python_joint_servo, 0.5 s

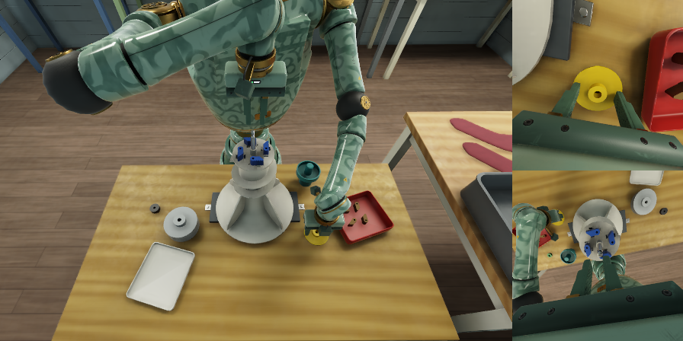R joints 107 32 -77 120 -118 128 65, 361 -105 429, 0 -1 -100, -34 -94 1, 19. L joints 59 0 -73 44 77 -88 48, 527 49 19, 0 1 -100, 37 93 1, 58. Torso joints 334. Base. Camera 743 -247 794, -55 20 -81, 36 93 -1
right.servo_j([1.876, 0.563, -1.336, 2.098, -2.062, 2.237, 1.133])
right.gripper.move(0.019)
left.servo_j([1.027, 0.004, -1.271, 0.766, 1.342, -1.538, 0.839])
left.gripper.move(0.058)
torso.move(0.334)
base.move(0.000, 0.000, 0.000)

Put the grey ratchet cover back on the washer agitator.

right.servo_j([1.816, 0.922, -1.376, 2.282, -2.078, 2.180, 0.974])
right.gripper.move(0.067)
left.servo_j([1.027, 0.002, -1.270, 0.761, 1.343, -1.537, 0.837])
left.gripper.move(0.000)
